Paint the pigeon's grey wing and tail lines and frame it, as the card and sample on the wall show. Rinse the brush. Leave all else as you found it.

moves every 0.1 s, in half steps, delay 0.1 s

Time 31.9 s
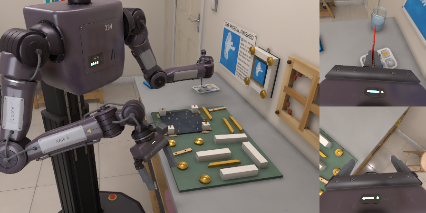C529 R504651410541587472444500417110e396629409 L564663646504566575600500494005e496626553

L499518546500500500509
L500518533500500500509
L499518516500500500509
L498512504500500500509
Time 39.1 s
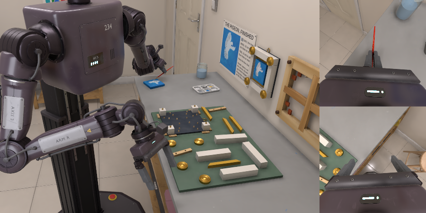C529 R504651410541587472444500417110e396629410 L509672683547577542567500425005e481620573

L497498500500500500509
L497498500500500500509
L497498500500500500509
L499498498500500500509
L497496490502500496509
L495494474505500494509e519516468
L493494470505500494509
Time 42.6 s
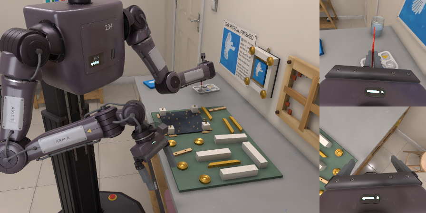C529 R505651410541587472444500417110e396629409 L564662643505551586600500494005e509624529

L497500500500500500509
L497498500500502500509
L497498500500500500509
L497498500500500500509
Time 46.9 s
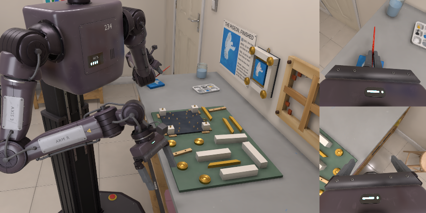C529 R504651410541587472444500417110e396629409 L503666668552572546567500425005e481628559

L498512551500500500509e449480546
L498508544500500500509e458478541
L498506531502500499509e468482531
L499504516503500500509e478488517
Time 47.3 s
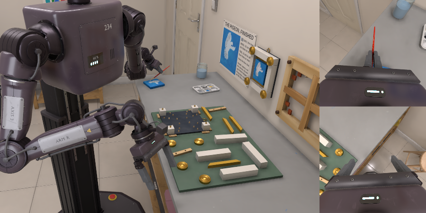C529 R504651411541587472444500417110e396629410 L503670679552572546566500425005e469623570

L498504501500500500509e484496505
L500506497500500500509e488498501
L503506498500500500509e491498502
L513504498500500500509e493498500
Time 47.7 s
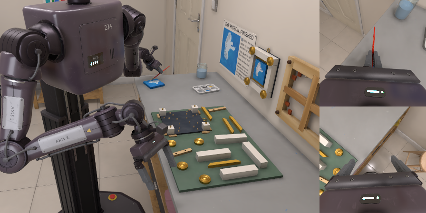C529 R504651410541587472444500417110e396629410 L504671680552572546566500425005e467622571

L522504496500500500509e499500498
L516502498500500500509
L506500498500500500509
L499496498500500500509
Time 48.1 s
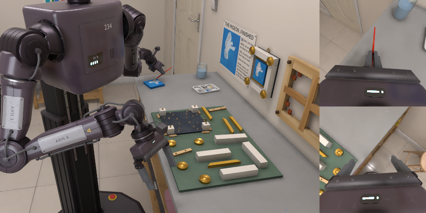C529 R504651411541587472444500417110e396629409 L507672680552572546567500425005e466622571

L493490498502500499509
L478490497504500495509e482502496
L465492496505500494509e469500496
L473492498504500495509e476500498
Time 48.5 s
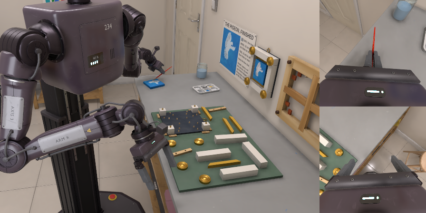C529 R504651410541587472444500417110e396629410 L504671679553570548567500425005e463622569

L489496498500500497509
L500502500500500500509
L507506500500500500509
L525506496500500500509
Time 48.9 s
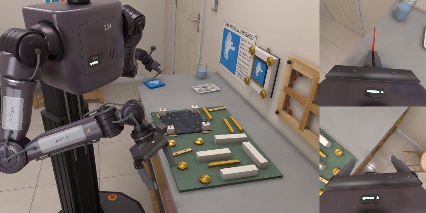C529 R504651411541587472444500417110e396629410 L503671679554569548567500425005e462622570

L538504494500500500509
L528502494500500500509
L508502497500500500509
L497496500500500500509
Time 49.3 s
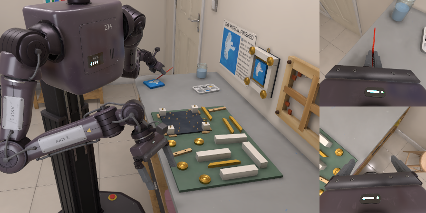C529 R504651410541587472444500417110e396629410 L509672678554569548567500425005e464623569

L492490499502500499509
L470488497505500496509
L453492498505500494509
L464492499504500495509
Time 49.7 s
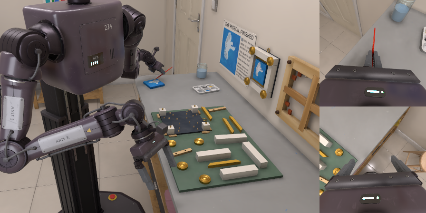C529 R504651411541587472444500417110e396629410 L506671678555568549567500425005e463624568

L486498498503500498509
L500502500502500499509e490496500
L507506500500500500509e490496503
L524506495500500500509
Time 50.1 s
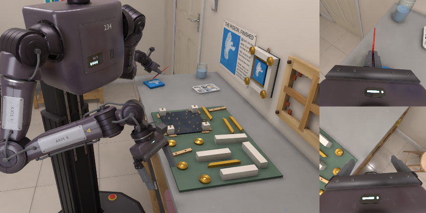C529 R504651411541587472444500417110e396629409 L502671678556565551567500425005e459623567

L537506492500500500509
L529502496500500500509
L510500497500500500509
L499494498500500500509
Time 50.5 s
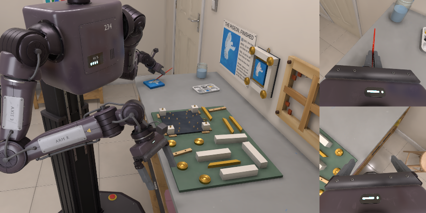C529 R504651410541587472444500417110e396629409 L508672677556565550567500425005e461624567

L494492499500500500509
L497492500500500500509
L499496498500500500509
L500498500500500500509
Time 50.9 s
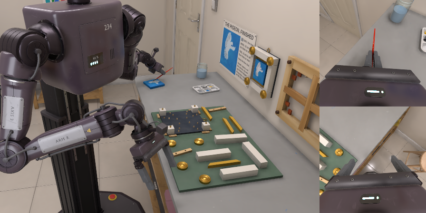C529 R504651410541587472444500417110e396629410 L508671677556566550567500425005e461624566

L497498500499500498509
L497498500500500500509
L499498498500500500509
L499498498502500499509
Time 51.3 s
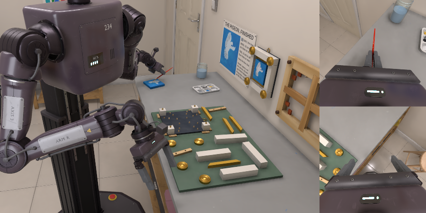C529 R504651411541587472444500417110e396629410 L508672677556566550567500425005e461624567

L498498501502500499509
L497498500500500500509
L494496499500500500509
L473494498502500496509
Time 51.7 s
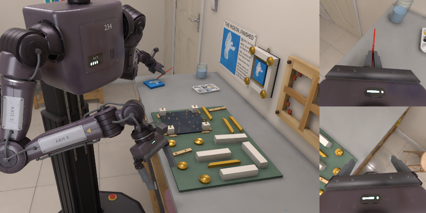C529 R504651410541587472444500417110e396629410 L508671677556565550567500425005e461624567

L456492498505500494509
L466494498505500494509
L486496498502500496509
L499502498500500500509
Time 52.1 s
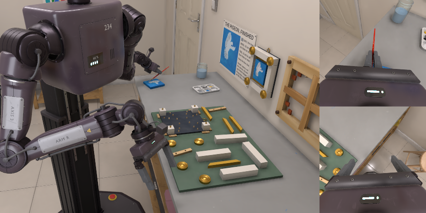C529 R504651410541587472444500417110e396629410 L501670677559562552567500425005e458624565

L506506498500500500509
L520506497500500500509
L531506494500500500509
L522502496500500500509
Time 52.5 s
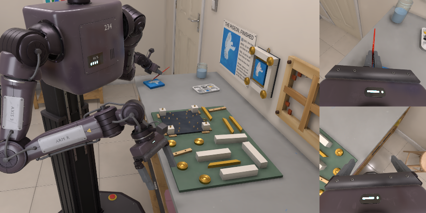C529 R504651411541587472444500417110e396629409 L503672677559562552567500425005e459625565

L507500500500500500509
L500494500500500500509
L494490499502500499509
L480490497503500498509
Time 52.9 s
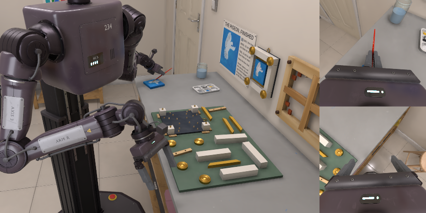C529 R504651410541587472444500417110e396629409 L507672676559562552567500425005e460625565

L468490494505500494509
L475494496504500495509
L490498497502500499509
L502502499500500500509
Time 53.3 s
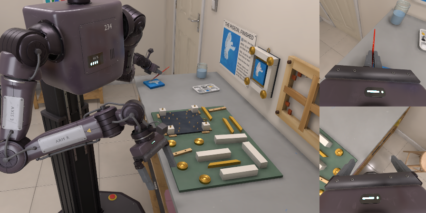C529 R504651410541587472444500417110e396629410 L502670676560559554567500425005e458625563

L506506498500500500509
L513506498500500500509
L520504497500500500509
L513502498500500500509
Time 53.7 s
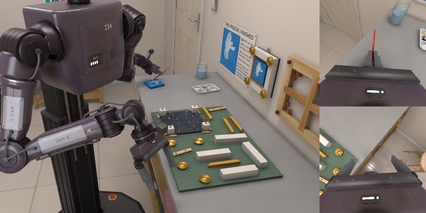C529 R504651411541587472444500417110e396629409 L504672676560559554567500425005e459626563

L503498498500500500509
L499494498500500500509
L498490497502500499509
L494478482500500497509e506510481
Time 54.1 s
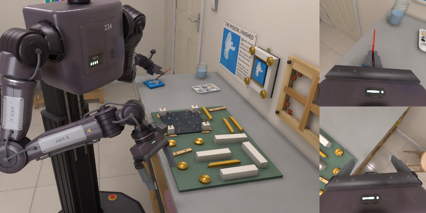C529 R504651410541587472444500417110e396629409 L506671675560559554567500425005e460626562

L490468467502500496509
L489474458505500496509
L492484459503500498509
L494490475500500497509
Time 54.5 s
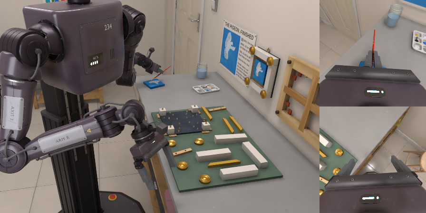C529 R504651410541587472444500417110e396629409 L504666668561557555567500426005e460630553

L497496492500500497509
L498500501502502499509
L498500501500500500509
L499498498500500500509
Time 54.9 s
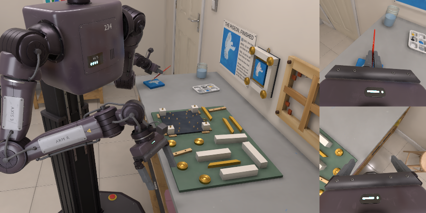C529 R504651411541587472444500417110e396629409 L504666666562556555566500425005e459630553

L498498497500500500509
L497498500500500500509
L497498500500500500509
L497498500500500500509
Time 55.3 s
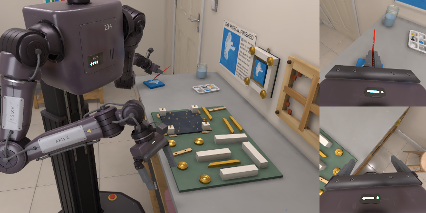C529 R504651411541587472444500417110e396629409 L504666666562556555567500425005e459630553

L499498498500500500509
L499498498500500500509
L499500498500500500509
L499500498500500500509
L499500498500500500509
L499498498500500500509
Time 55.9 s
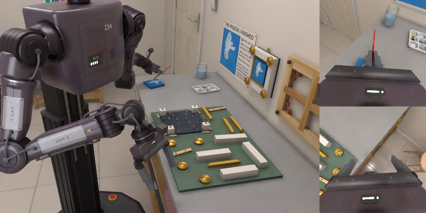C529 R504651410541587472444500417110e396629409 L504666666562556555567500425005e459630553

L497498500500500500509
L497498500502500499509
L502498499497500502509
L508498494490500510509
L516498491485500516509
